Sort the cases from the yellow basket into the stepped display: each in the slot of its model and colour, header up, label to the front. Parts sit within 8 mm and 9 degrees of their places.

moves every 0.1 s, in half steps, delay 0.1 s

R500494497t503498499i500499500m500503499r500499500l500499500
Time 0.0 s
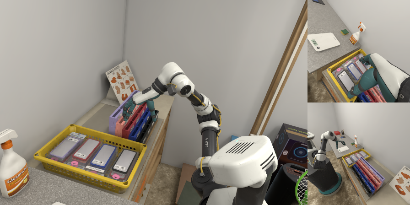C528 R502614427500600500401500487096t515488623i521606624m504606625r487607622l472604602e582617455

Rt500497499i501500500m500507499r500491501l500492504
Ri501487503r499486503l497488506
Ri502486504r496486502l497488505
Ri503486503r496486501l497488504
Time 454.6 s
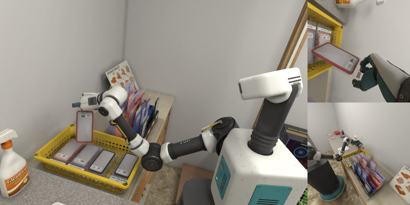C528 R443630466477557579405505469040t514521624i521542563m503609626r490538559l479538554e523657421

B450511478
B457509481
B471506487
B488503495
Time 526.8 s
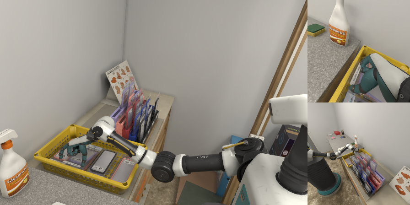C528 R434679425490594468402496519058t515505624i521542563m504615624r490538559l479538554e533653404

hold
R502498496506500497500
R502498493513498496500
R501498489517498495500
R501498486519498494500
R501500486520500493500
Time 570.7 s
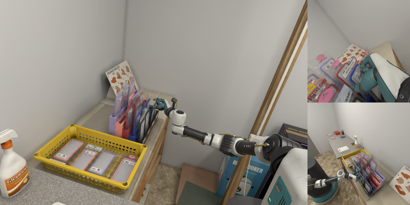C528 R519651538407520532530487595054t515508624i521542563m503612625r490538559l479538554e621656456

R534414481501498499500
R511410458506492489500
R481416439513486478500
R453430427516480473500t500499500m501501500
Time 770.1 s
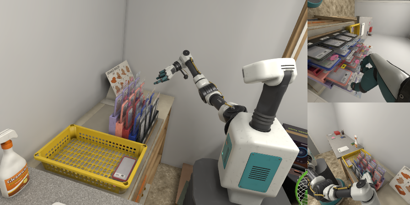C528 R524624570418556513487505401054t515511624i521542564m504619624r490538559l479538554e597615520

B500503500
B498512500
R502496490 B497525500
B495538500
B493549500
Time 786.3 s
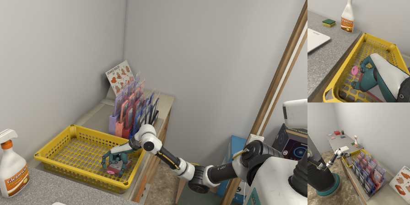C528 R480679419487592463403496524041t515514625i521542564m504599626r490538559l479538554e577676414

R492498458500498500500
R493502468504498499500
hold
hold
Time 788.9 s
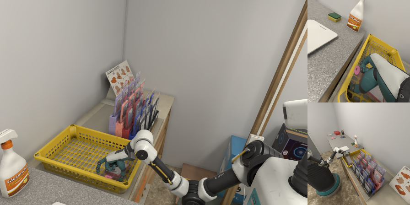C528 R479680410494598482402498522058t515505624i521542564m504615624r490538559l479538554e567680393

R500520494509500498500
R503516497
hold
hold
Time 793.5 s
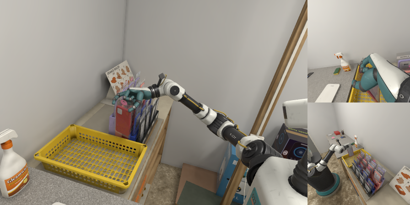C528 R484610447455552428411484544040t515518624i521542564m504604626r490538559l479538554e598628456

R511394549501520507500
R516396550501522507500
R518398553501524507500
R522406558501524507500
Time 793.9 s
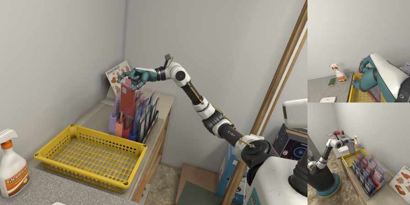C528 R486589458443550435419480555040t515518624i521542564m504604626r490538559l479538554e591625456

R523412565502526509500
R524422575501528510500
R522436582498532510500
R519452593497534511500
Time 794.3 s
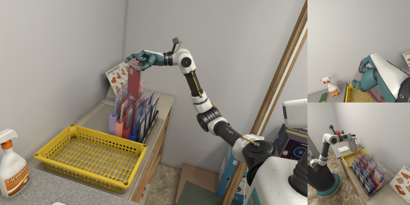C528 R490571472430547447432475569040t515518624i521542564m504604626r490538559l479538554e583620455

R514464600497536511500
R510478601495536510500
R508486602492538509500
R507494601492538509500
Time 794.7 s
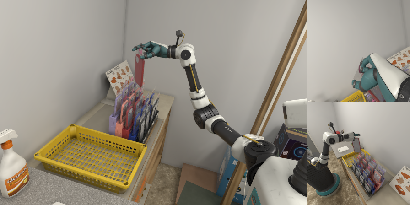C528 R493564493416541464452474584040t515518624i521542564m504604626r490538559l479538554e578617454

R509500600491540508500
R509504597491540508500
R510504593491540508500
R514506587491540508500
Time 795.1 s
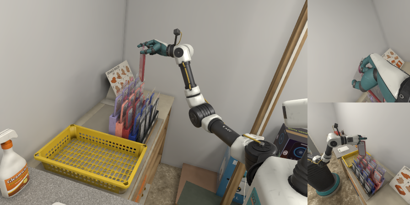C528 R494564515407534486477478595040t515518624i521542564m504604626r490538559l479538554e572615452

R515508586491540508500
R517508582491540508500
R517510576491538508500
R517510568491536508500
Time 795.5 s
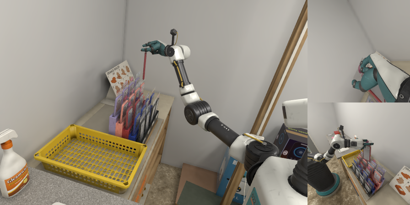C528 R496566534405529509504484599040t515518624i521542564m504604626r490538559l479538554e565610449

R515508556493530507500
R512504538496522504500
R510502520497514503500
R507500507499508501500
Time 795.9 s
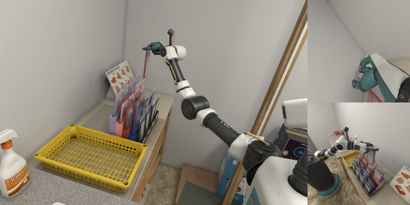C528 R499568547407526526525490596040t515518624i521542564m504604626r490538559l479538554e561603446

hold
hold
hold
hold
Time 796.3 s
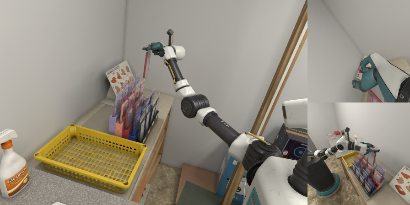C528 R500568549408526529528491596040t515518624i521542564m504604626r490538559l479538554e560601446

hold
R506496492
hold
hold
hold
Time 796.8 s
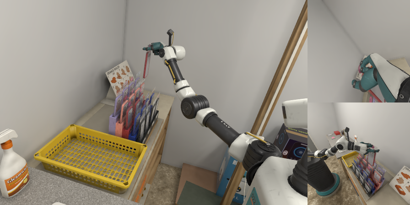C528 R500568549408526529528491596040t515518624i521542564m504604626r490538559l479538554e560603446

hold
B499494500
B499484500
B498473500
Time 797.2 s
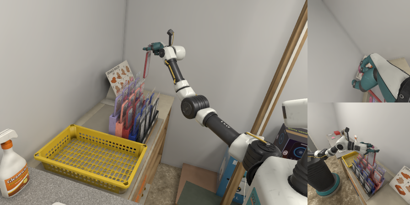C528 R500568549408526529528491596040t515518624i521542564m504604626r490538559l479538554e561602446

B497466499
B496463499
B497467499
B498474500
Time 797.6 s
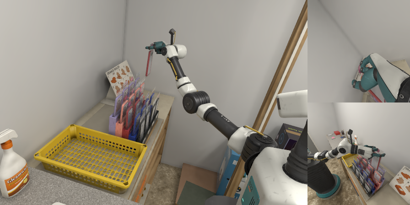C528 R504569563408526530528492596040t515518624i521542564m504604626r490538559l479538554e564602459

B499485500
hold
hold
R505494490
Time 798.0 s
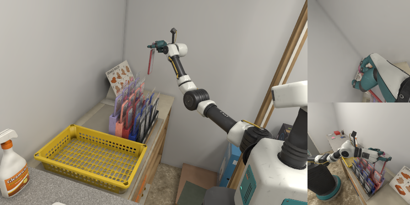C528 R506569570408526529528491596040t515518624i521542564m504604626r490538559l479538554e566603466

hold
hold
hold
hold
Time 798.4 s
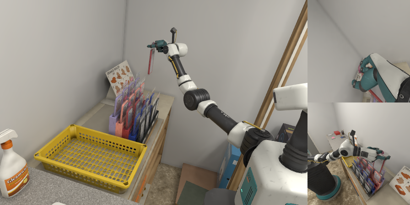C528 R506568569408526530528491596040t515518624i521542564m504604626r490538559l479538554e566602466

hold
hold
hold
hold
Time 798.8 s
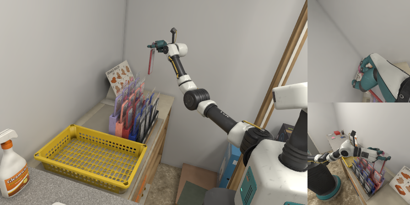C528 R506568569408526530528491596040t515518624i521542564m504604626r490538559l479538554e566602466

R504500496500500503500
R505512493
R502528490501502501500
R499552490504502502500
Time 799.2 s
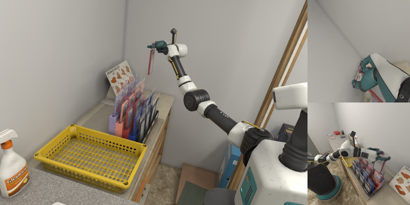C528 R506569569408524530528492596040t515518624i521542564m504604626r490538559l479538554e567605466

R499574490
R501592489506500500500
R499600487507500499500
R498600486507500499500
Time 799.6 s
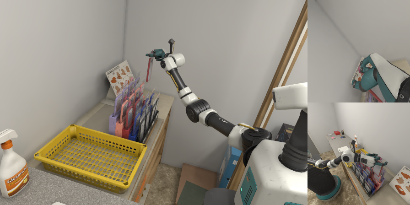C528 R505584567408523531530489595040t515518624i521542564m504604626r490538559l479538554e574621469

R499596484507498499500
R501592486506498497500
R501584489506500497500
R501574489504500499500
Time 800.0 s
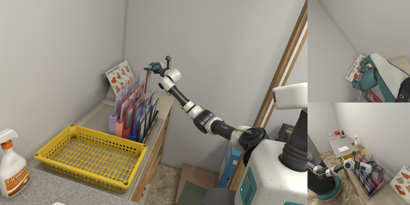C528 R505604565408523532529484594040t515518624i521542564m504604626r490538559l479538554e587635470

R499562490504500499500
R500542492
R502524493503500500500
R503510495
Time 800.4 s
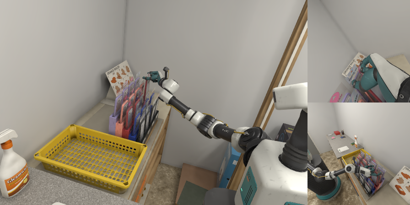C528 R504618564408523533529482594040t515518624i521542564m504604626r490538559l479538554e592641469

hold
R502496496
hold
hold
hold
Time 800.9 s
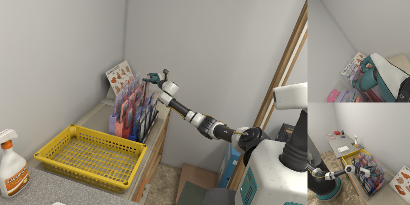C528 R504620564408522533529481594040t515518624i521542564m504604626r490538559l479538554e592642469

hold
hold
R501494499
hold
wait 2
